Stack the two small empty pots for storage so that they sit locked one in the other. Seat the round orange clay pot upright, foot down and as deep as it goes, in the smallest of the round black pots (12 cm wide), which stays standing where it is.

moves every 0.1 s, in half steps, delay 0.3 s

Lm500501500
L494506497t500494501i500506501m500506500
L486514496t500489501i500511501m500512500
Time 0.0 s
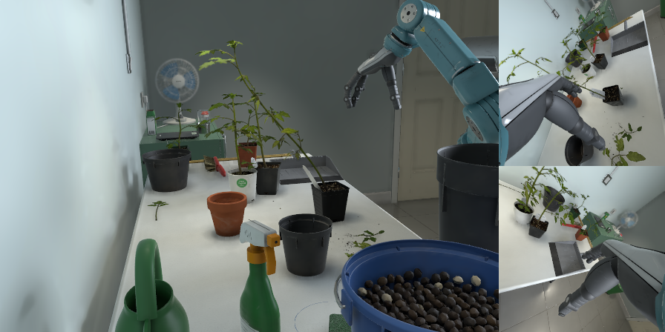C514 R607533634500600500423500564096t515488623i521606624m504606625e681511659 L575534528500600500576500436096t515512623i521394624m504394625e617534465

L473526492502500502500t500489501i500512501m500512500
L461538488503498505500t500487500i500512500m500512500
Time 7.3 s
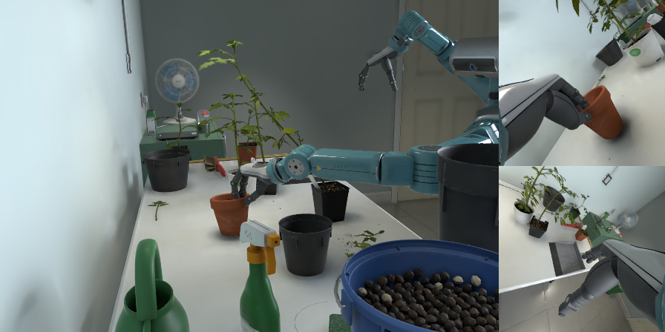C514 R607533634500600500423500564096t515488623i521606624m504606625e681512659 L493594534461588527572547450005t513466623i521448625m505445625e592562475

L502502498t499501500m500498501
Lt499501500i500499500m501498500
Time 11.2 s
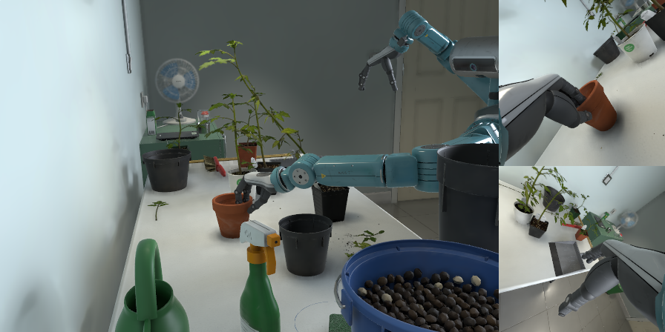C514 R607533634500600500423500564096t515488623i521606624m504606625e681512659 L495599533461588527572547449003t515464624i522447625m504445626e594561474

L507456491502496502500t503473487i498518491m500512493
L515448484502492502500t504473488
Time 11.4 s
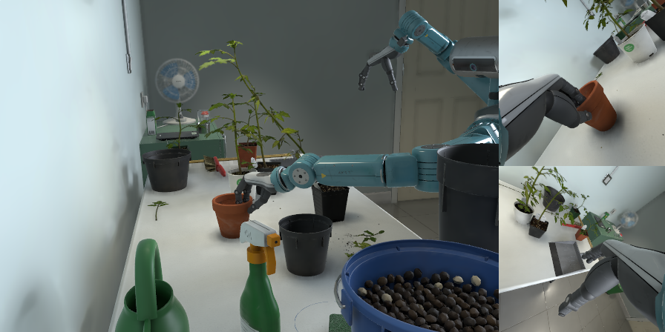C514 R607533634500600500423500564096t515488623i521606624m504606625e681512659 L495599533462589527573547449004t515465624i523447625m504445626e594561474

L522438475502488502500m500513493e526484478
L529434468502484502500i498517492e536478473
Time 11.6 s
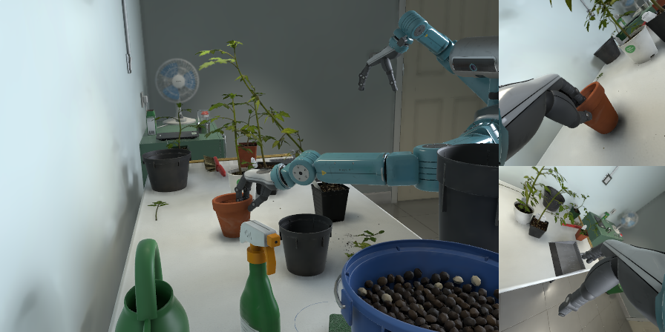C514 R607533634500600500423500564096t515488623i521606624m504606625e681512659 L496596532462589526573546449004t514465624i522446625m505445626e594560473

L535432459503480505500
L541438454502476502500
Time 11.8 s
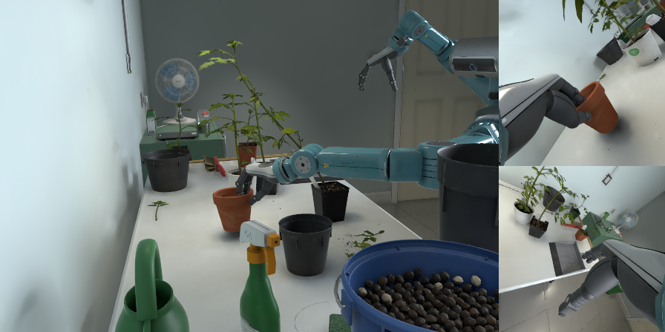C514 R607533634500600500423500564096t515488623i521606624m504606625e681512659 L497592531461589525574547451004t514465624i522447625m504445626e596558472

L546440450502472502500
L550444451501468504500
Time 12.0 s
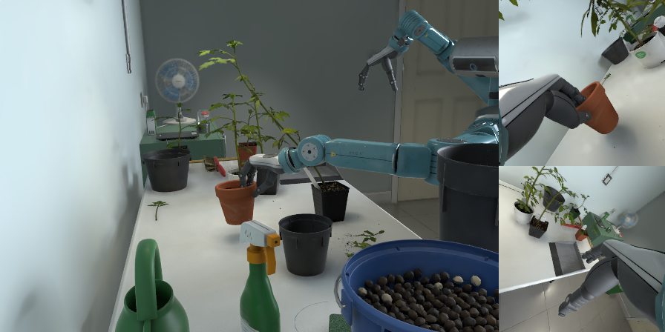C514 R607533634500600500423500564096t515488623i521606624m504606625e681511659 L500585527459588524576547456004t514465624i522447625m504445626e600557469

L550452453503466505500
L547456456503466505500
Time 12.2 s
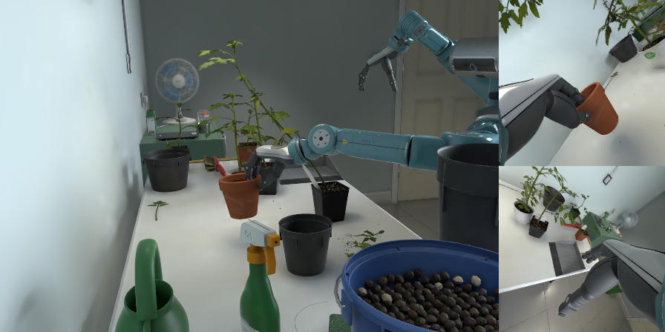C514 R607533634500600500423500564096t515488623i521606624m504606625e681512659 L504579522457588520580547463004t514465624i521447625m504445626e605553466

L544464460501466504500e539496486
L542470464502466502500
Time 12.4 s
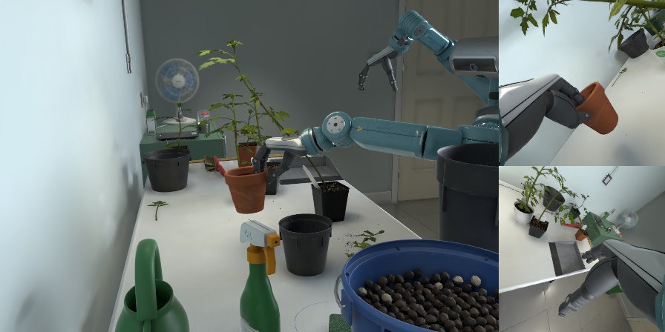C514 R607533634500600500423500564096t515488623i521606624m504606625e681511659 L509573517454588515583548472004t514465624i521446625m504445626e611549463

L541476468502466502500
L541480472499466504500
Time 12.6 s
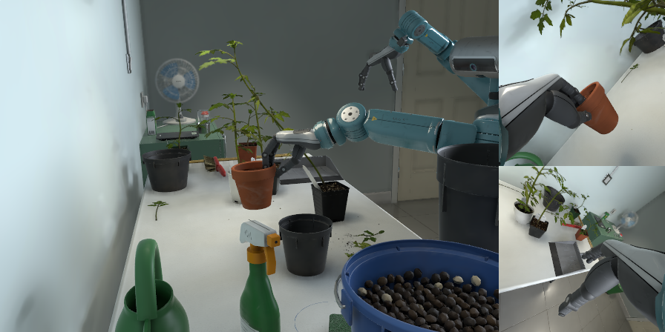C514 R607533634500600500423500564096t515488623i521606624m504606625e681512659 L514569512452587510585549483004t514465624i521446625m504445626e617547461

L538482473499466504500
L536486477499466504500
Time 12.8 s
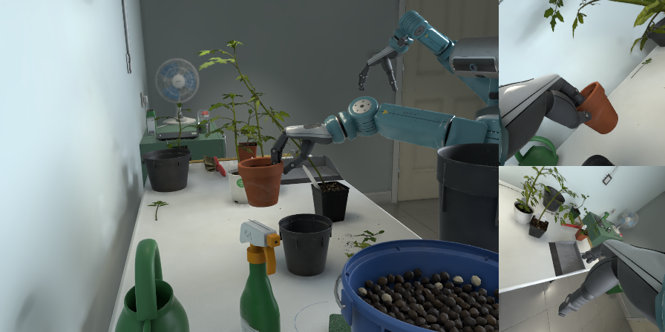C514 R607533634500600500423500564096t515488623i521606624m504606625e681512659 L518566508450587504586550494004t514465624i521446625m504445626e620547459

L535490479499466504500
L535492483499468504500
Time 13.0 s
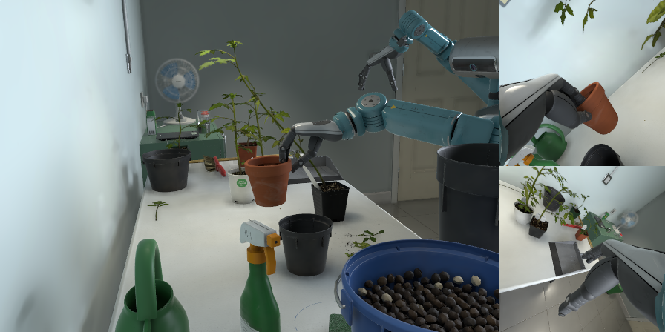C514 R607533634500600500423500564096t515488623i521606624m504606625e681512659 L522564504449586497586551505004t514465624i521446625m504445626e623546459

L533494485498468502500
L530498486498468502500
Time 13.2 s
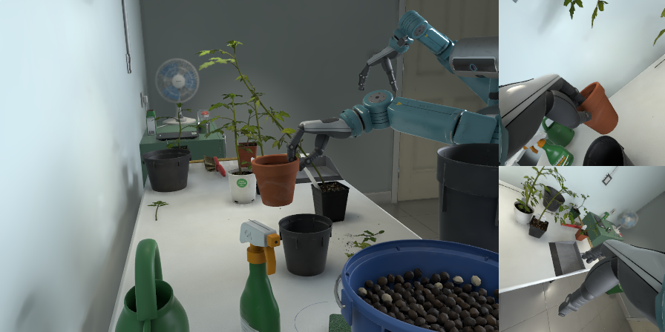C514 R607533634500600500423500564096t515488623i521606624m504606625e681512659 L526563501449586491584551516004t514465624i521446625m504445626e624546459

L526500488497470504500
L522500489497474504500
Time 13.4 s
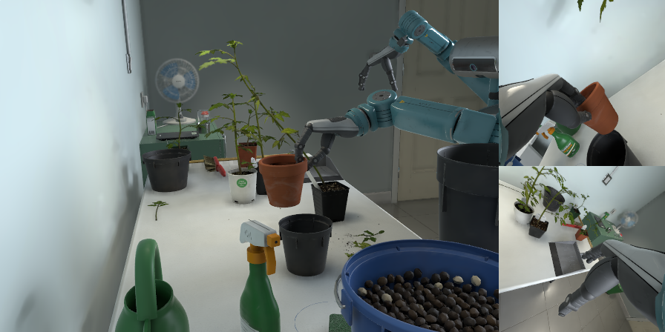C514 R607533634500600500423500564096t515488623i521606624m504606625e681512659 L530562499450585485581552526004t514465624i521446625m504445626e624545459

L519500493498478502500
L515502496498482502500
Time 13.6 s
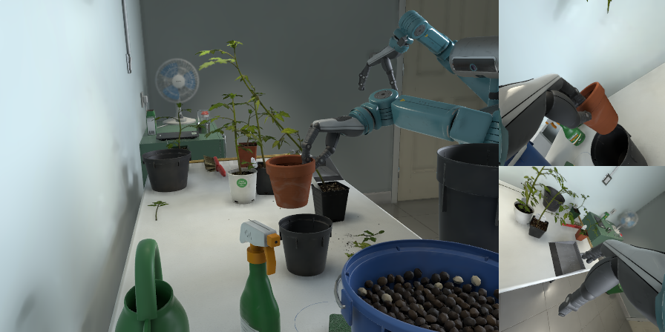C514 R607533634500600500423500564096t515488623i521606624m504606625e681512659 L533562497452585479577552535004t514465624i521446625m504445626e622544460

L512500498499486504500
L509500497500490502500
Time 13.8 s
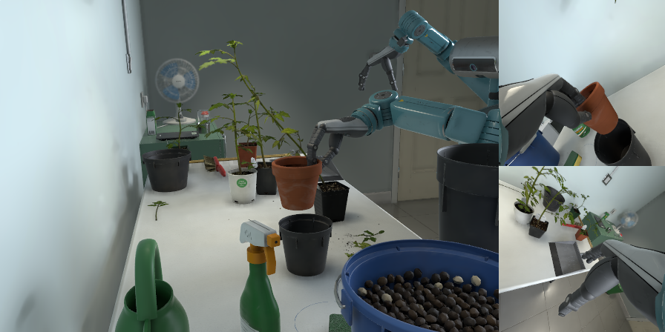C514 R607533634500600500423500564096t515488623i521606624m504606625e681512659 L535563496454585474573553543004t514465624i521446625m504445626e620544460

L507498497498494502500
hold
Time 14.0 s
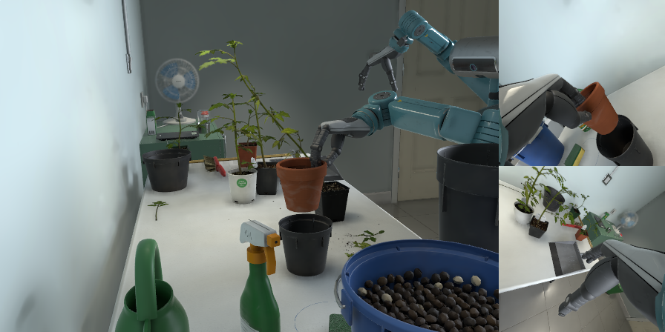C514 R607533634500600500423500564096t515488623i521606624m504606625e681512659 L537563495456584470570554547004t514465624i521446625m504445626e618544461

hold
L502496500498500502500
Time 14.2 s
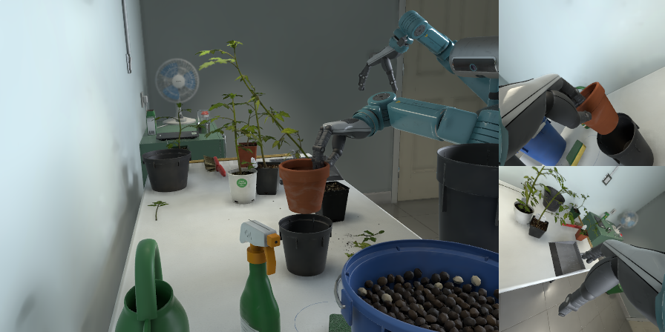C514 R607533634500600500423500564096t515488623i521606624m504606625e681512659 L538564495456584469568554550004t514465624i521446625m504445626e617544461

hold
L500500500
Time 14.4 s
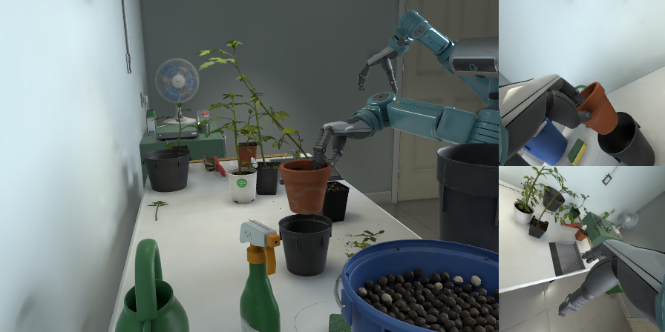C514 R607533634500600500423500564096t515488623i521606624m504606625e681512659 L538564495457584468567554551004t514465624i521446625m504445626e617544462

L498510498500500500500
L498524498502500498500
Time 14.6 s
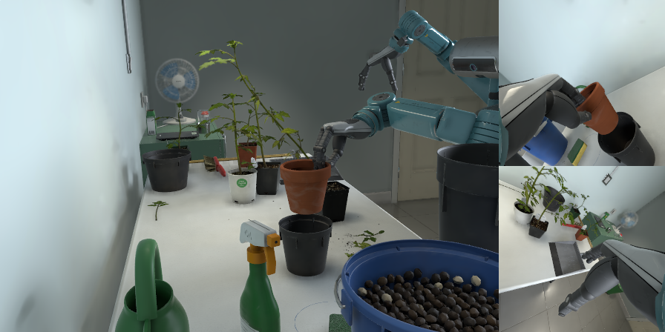C514 R607533634500600500423500564096t515488623i521606624m504606625e681512659 L538564494457584468567554551004t514465624i521446625m504445626e617544462

L499534496503500496500
L498542498503500496500
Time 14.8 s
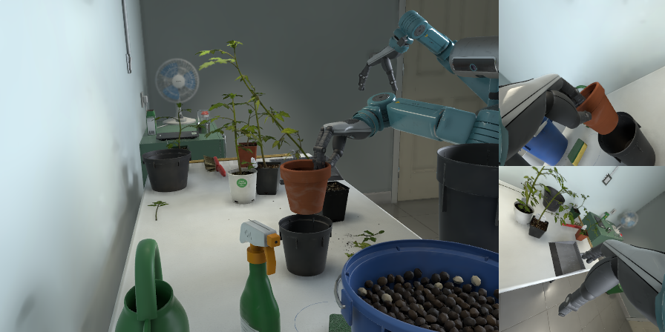C514 R607533634500600500423500564096t515488623i521606624m504606625e681512659 L538564494457584468567554551004t514465624i521446625m504445626e616544462

L500550498
L502552500t506473488m501514492
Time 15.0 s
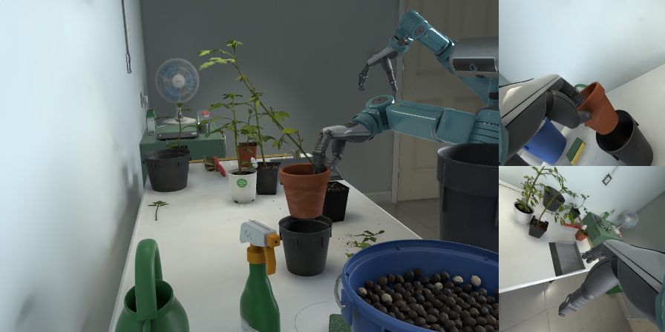C514 R607533634500600500423500564096t515488623i521606624m504606625e681512659 L538567494458585468568553551004t514465624i521446625m504445626e617544461

L502548500500500502500
L502540500
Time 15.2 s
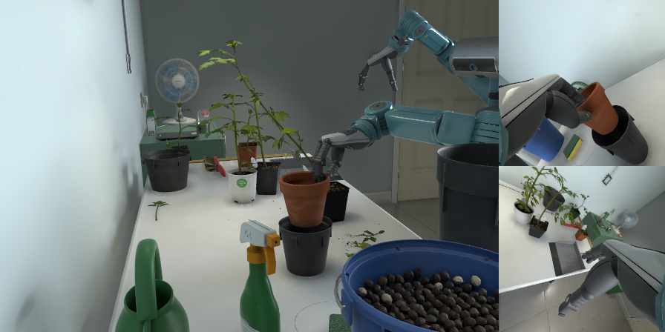C514 R607533634500600500423500564096t515488623i521606624m504606625e681512659 L538572494460586470569551552004t514465624i521446625m504445626e617544461

L502534500
L502528502
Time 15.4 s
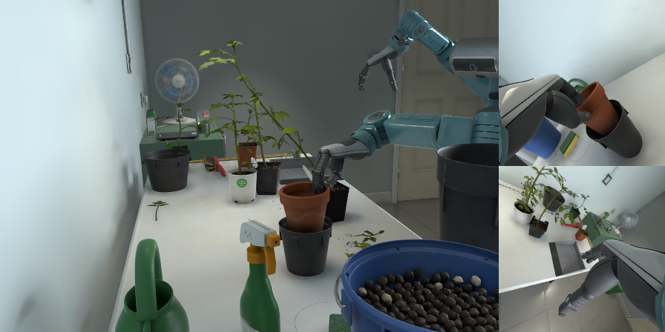C514 R607533634500600500423500564096t515488623i521606624m504606625e681512659 L538578494460586470569550552004t514465624i521446625m504445626e617544461

L502522502
L502514500
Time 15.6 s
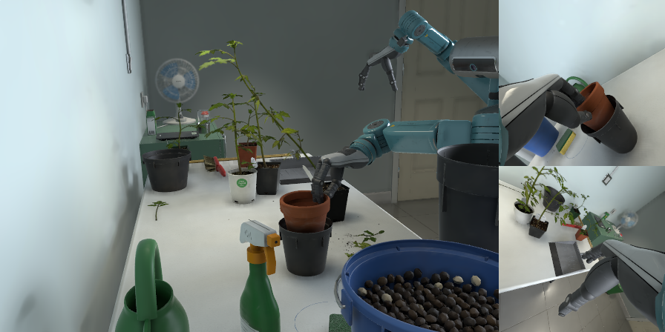C514 R607533634500600500423500564096t515488623i521606624m504606625e681512659 L538583494460587470569550552004t515465624i521446625m504446626e617544461

L500508500
L500502500
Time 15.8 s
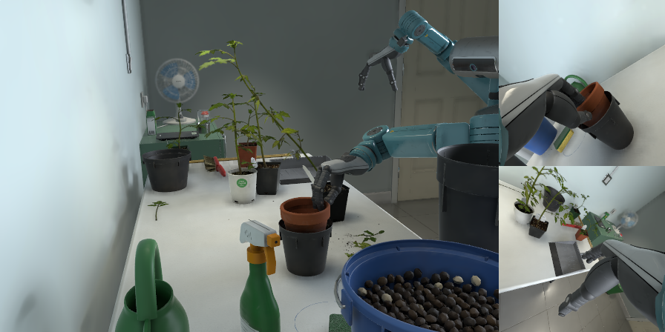C514 R607533634500600500423500564096t515488623i521606624m504606625e681512659 L538587494460587470569550552004t515465624i521446625m504446626e616545462

hold
L502500500
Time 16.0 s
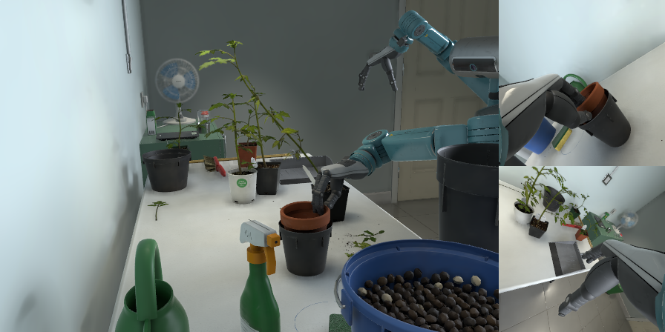C514 R607533634500600500423500564096t515488623i521606624m504606625e681512659 L538589494460587470569550552004t515465624i521446625m504446626e616545462

hold
hold
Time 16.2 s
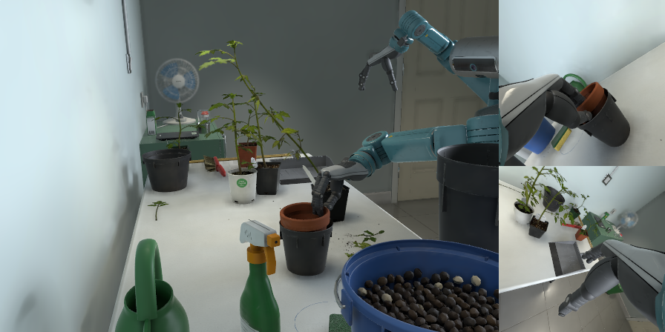C514 R607533634500600500423500564096t515488623i521606624m504606625e681512659 L537589494460586470569550552003t515464624i521446625m504446626e615545462

hold
L502496500
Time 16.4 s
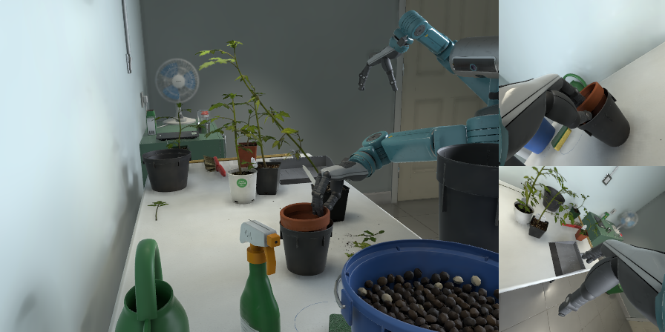C514 R607533634500600500423500564096t515488623i521606624m504606625e681512659 L538589494460587470569550552003t515464624i521446625m504446626e615545462

L502498500500500500500t503480492i499513494m500510494
L502498502t501493498i500504498m500504498
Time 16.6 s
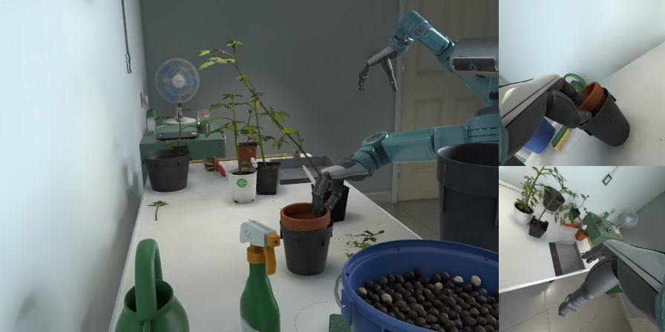C514 R607533634500600500423500564096t515488623i521606624m504606625e681512659 L538589494460587470569550552003t515464624i521446625m504446626e615545462

L502496502t500501500i500499500m500499500
L502492502t500501500
L502484500t500502500i500499500m500499500
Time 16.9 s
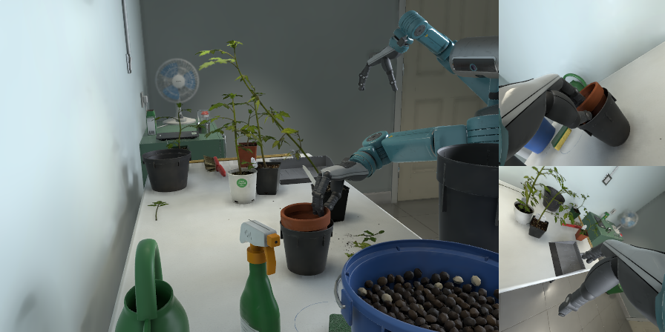C514 R607533634500600500423500564096t515488623i521606624m504606625e681512659 L538589494460587471569550552003t515464624i521446625m504446626e615545462

L502470500t500501500i500498500m500498500e505504497
L500466500t500504500i500493500m500493500
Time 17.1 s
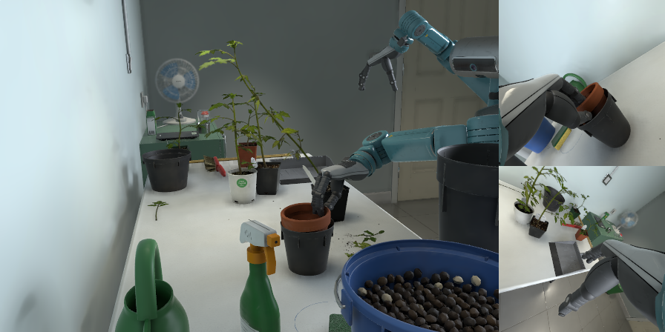C514 R607533634500600500423500564096t515488623i521606624m504606625e681512659 L538589494460587471569550553006t515465624i522444626m504444626e615545462

L500478500t500506500i500492500m500491499
L500492500t500504500
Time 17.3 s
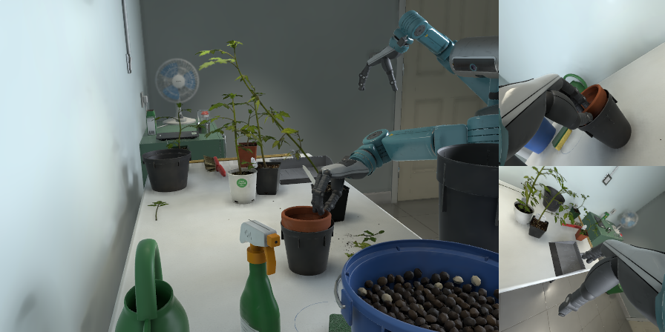C514 R607533634500600500423500564096t515488623i521606624m504606625e681512659 L538588494460587470569550552008t515467624i521444625m504444626e616545462

hold
hold
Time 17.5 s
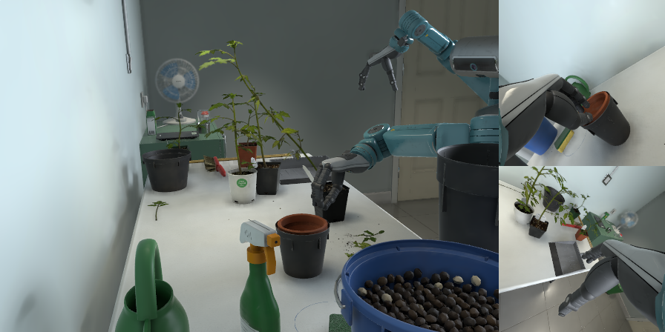C514 R607533634500600500423500564096t515488623i521606624m504606625e681511659 L538584494460587470569550552012t515468624i521441625m504441626e616545461

Li500499500
hold
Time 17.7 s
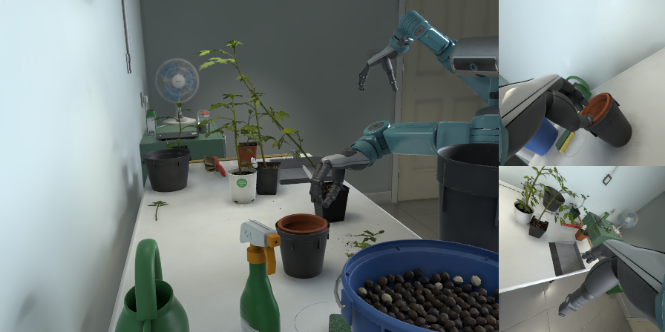C514 R607533634500600500423500564096t515488623i521606624m504606625e681511659 L538583494460587470569550552021t515472624i522436625m504436625e616545461

hold
L500502500
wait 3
